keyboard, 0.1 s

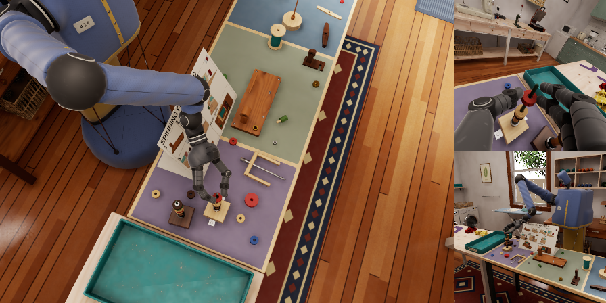R 7 1211 323, 34 48 -81, -82 -27 -50, 26, tips 0 -24 179, 15 27 178, -15 22 181. Base. Camera 1430, 3 93 36, 100 -3 0

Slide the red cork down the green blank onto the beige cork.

> f13 x15
